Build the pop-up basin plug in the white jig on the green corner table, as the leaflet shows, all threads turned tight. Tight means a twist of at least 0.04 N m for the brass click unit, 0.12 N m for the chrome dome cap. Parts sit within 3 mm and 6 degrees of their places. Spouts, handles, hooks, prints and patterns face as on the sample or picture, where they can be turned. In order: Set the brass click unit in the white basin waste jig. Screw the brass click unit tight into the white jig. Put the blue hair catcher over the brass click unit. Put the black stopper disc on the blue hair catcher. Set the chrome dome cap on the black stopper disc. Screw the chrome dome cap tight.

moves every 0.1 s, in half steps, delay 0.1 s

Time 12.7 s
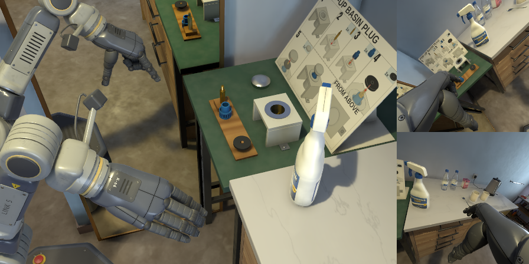C546 R486647347527593525590485459096t515488623i521606624m504606625r487607622l472604602e409672341 L459658439500600500400500492072t515512623i515394624m506457575r490460566l479460559e393653394

B553491496
B553491496
B551492496
B547492497
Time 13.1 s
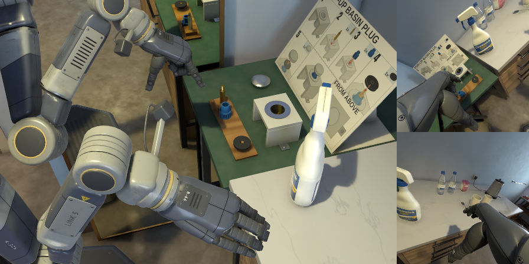C546 R510648343527593525589486458096t515488623i521606624m504606625r487607622l472604602e431672338 L485658435499600501400500493072t515512623i515394624m506457575r490460566l479460559e416653391

B541493497
B532495498
B522497498
B511498499
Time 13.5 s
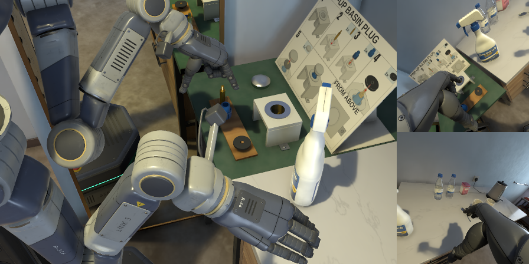C546 R527648340527593525589486457096t515488623i521606624m504606625r487607622l472604602e449672336 L502658433499600501400499494072t515512623i515394624m506457575r490460566l479460559e435653389

hold
hold
hold
hold
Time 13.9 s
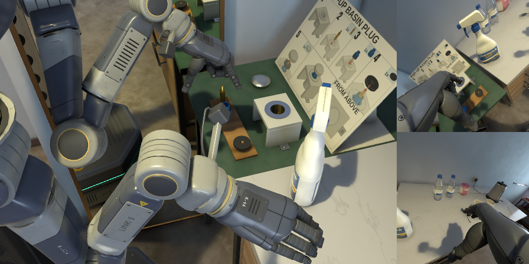C546 R527648340527593525589486457096t515488623i521606624m504606625r487607622l472604602e452672336 L502657433500600501400500494072t515512623i515394624m506457575r490460566l479460559e437654389

hold
hold
hold
hold
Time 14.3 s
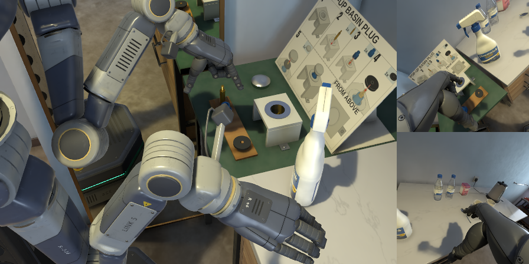C546 R528648340527593525589486457096t515488623i521606624m504606625r487607622l472604602e452672336 L503658433499600501400500494072t515512623i515394624m506457575r490460566l479460559e438653389

hold
hold
L501500502
L504498507500496500500e508504505
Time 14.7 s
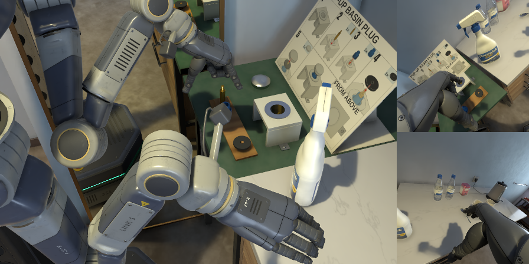C546 R528648340527593525589486457096t515488623i521606624m504606625r487607622l472604602e452672336 L503658433500600501400500494072t515512623i515394624m506457575r490460566l479460559e438653389

L508492514501492497500e513508513
L514488519500488496500e519514524
L518486526500484496500e526518531
L521486534501480495500e529524541
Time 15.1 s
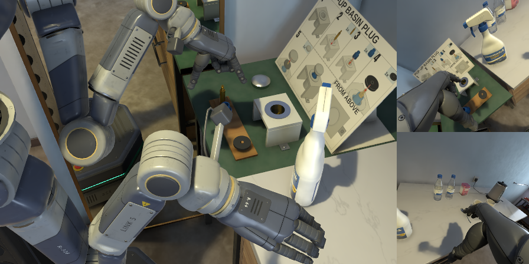C546 R528648340527593525589486457096t515488623i521606624m504606625r487607622l472604602e452671336 L506656436502600501401502487072t515512623i515394624m506457575r490460566l479460559e440655392

L525488541501476495500e530528550
L523490545501472497500e529528560
L519496547502470499500e523530568
L514504550503468498500e513530572
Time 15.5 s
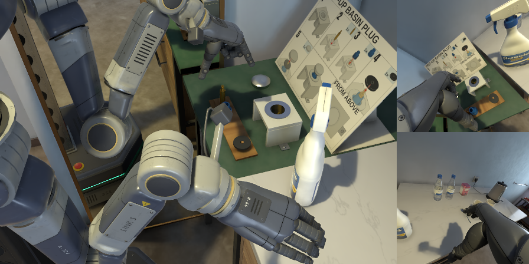C546 R528648340527593525589486457096t515488623i521606624m504606625r487607622l472604602e452672336 L511654445504600502405504468072t515512623i515394624m506457575r490460566l479460559e447661403

L510510550503466501500e509530572
L504518549502466503500e501526572
L497528549502468503500e490524569
L492534545501468506500e485524563
